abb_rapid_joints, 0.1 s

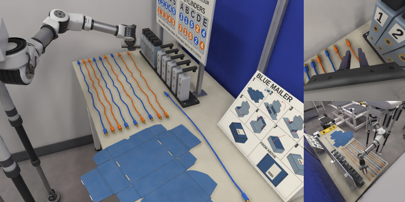R joints -64 101 115 74 117 66 -95, 817 450 79, 21 64 -74, 95 -32 0, 23. Torso joints 648. Base. Camera 447 -968 847, 26 73 -63, 94 -33 0
MoveAbsJ [-63.6,100.8,115.2,74.4,117.3,65.9,-94.6], vmax, fine, tool0;
g_MoveTo 22.7;
Set_torso [648.5];
Set_base [0.0,0.0,0.0];

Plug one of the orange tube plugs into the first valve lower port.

MoveAbsJ [-59.6,99.2,116.2,69.7,117.5,72.1,-101.5], vmax, fine, tool0;
